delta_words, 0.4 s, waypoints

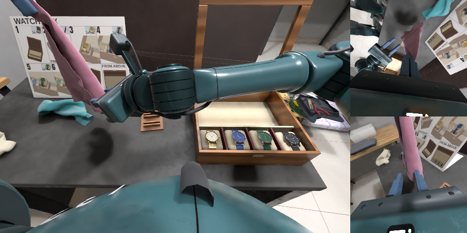R -168 232 263, -79 44 42, 47 -1 88, 32. L -248 64 303, 25 97 8, -30 0 95, 2. Base. Head 6 49. Camera 429, 0 75 66, 100 0 0

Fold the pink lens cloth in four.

R left 12 up 3 near 6 tipaway 1 cw 4 tipleft 2 close 4 L left 1 down 1 ccw 6 close 1 B500500500 E500500
